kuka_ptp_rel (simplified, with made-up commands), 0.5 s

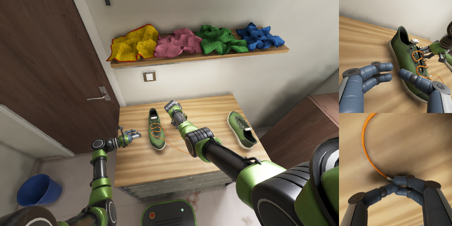R joints -12 37 34 -31 -87 -49, 653 -157 885, 16 6 -99, 35 93 11, 0, tips 0 -4 128, 12 5 131, -12 4 130. L joints 14 4 76 84 -89 29, 581 127 980, 65 -58 -49, -41 -81 41, 10, tips 0 14 130, 12 -13 130, -12 -13 131. Torso joints 790. Base. Camera 108 -10 1787, 59 -9 -80, -15 -99 0

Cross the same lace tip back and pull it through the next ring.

R: GRIP(12.2)
R: SET_thumb({thumb_x 0.0, thumb_y -12.2, thumb_z 1.2})
R: SET_index({index_x 0.0, index_y 11.8, index_z 1.8})
R: SET_middle({middle_x 0.0, middle_y 11.8, middle_z 1.1})
L: GRIP(10.4)
